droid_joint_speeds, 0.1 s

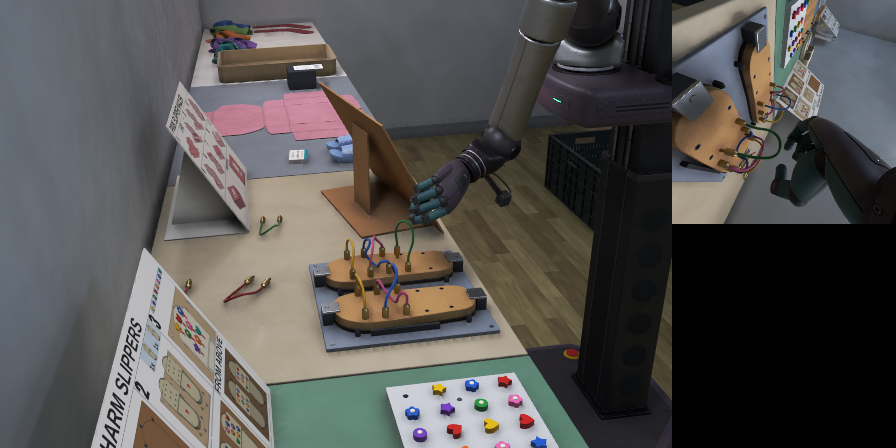R joints -56 69 -20 121 13 -72 -54, 497 226 137, 88 -21 -42, 23 97 -2, 12, tips 17 28 107, 18 66 108, 6 43 74, -10 40 66, -21 39 60. Torso joints 827. Base. Camera 758 1440 689, -9 -90 -42, -99 12 -4

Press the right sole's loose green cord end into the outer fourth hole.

[0.28, 0.50, -0.44, -0.16, -1.11, -0.78, 0.08, 0.87, 0.000, 0.000, 0.000, 0.000, 0.000, 0.000, 0.000, 0.000, 0.000, 0.000, 0.000, 0.000, 0.000, 0.000, 0.000, 0.000, 0.000, 0.000, 0.00]
